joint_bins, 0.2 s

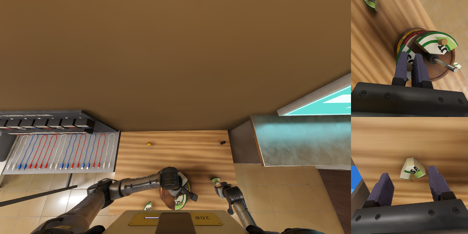R joints -47 20 -6 105 11 -56 1, 52 -310 969, 0 0 -100, -20 98 0, 64. L joints 5 21 -74 125 35 -88 128, 92 -38 1165, -35 -36 -87, -72 69 0, 12. Torso joints 755. Base. Head 0 69. Camera 216 0 1878, 36 0 -93, 0 -100 0

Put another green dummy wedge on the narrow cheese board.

128 128 128 128 128 128 128 173 127 129 127 129 127 128 128 0 128 128 128 128 128 128
